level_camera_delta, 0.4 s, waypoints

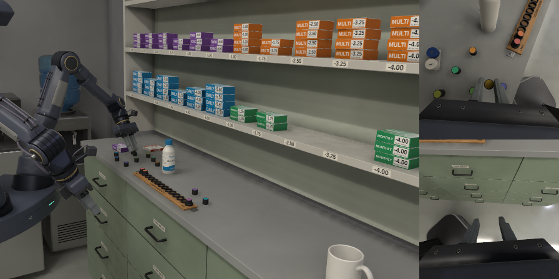R -319 452 1050, 37 87 33, 67 0 -74, 42. L -338 472 1790, 41 86 -30, -59 0 -81, 21. Camera 548, 1 23 97, 100 -4 0

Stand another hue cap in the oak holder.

R500500500500500500500 L572499364500518500488
